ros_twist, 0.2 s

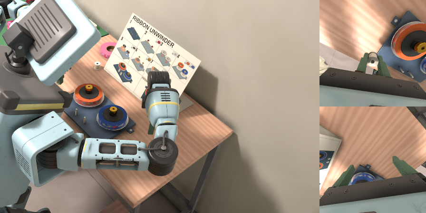R 507 -261 966, 0 0 -100, -67 -74 0, 110. L 366 167 946, -1 1 -100, 30 -95 -1, 27. Base. Camera -331 -908 2054, 58 43 -69, 70 -70 15

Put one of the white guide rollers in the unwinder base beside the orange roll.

right_twist: {linear: {x: 0.000, y: 0.000, z: 0.000}, angular: {x: 0.00, y: 0.00, z: 0.00}}
right_gripper: {position: 0.110}
left_twist: {linear: {x: -0.022, y: -0.239, z: 0.000}, angular: {x: 0.00, y: 0.00, z: 0.00}}
left_gripper: {position: 0.000}
cmd_vel: {linear: {x: 0.000, y: 0.000}, angular: {z: 0.00}}
